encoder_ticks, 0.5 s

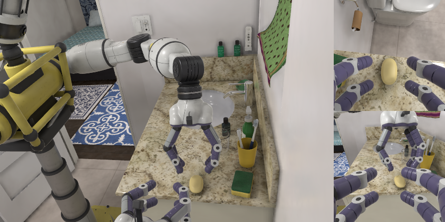R joints 42 50 -13 83 -56 90 -152, 729 -422 1047, 8 96 -28, 100 -9 -1, 50, tips 29 -38 234, 29 38 234, -29 37 234, -29 -38 234. L joints 98 -3 -89 56 107 -75 62, 795 -227 986, 1 -39 -92, -100 -5 1, 72, tips 29 49 235, 29 -49 234, -29 -48 235, -29 48 234. Torso joints 561. Camera 909 -919 1657, -21 82 -53, 98 16 -14
2520,2613,1897,2988,1416,3074,319,50,29,-38,234,29,38,234,-29,37,234,-29,-38,234,3163,2012,1039,2685,3270,1196,2750,72,29,49,235,29,-49,234,-29,-48,235,-29,48,234,561

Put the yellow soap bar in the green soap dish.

2519,2614,1898,2989,1417,3073,319,50,29,-38,234,29,38,234,-29,38,234,-29,-38,234,3140,1990,1035,2665,3264,1229,2736,72,29,49,235,29,-49,234,-29,-48,235,-29,49,234,561
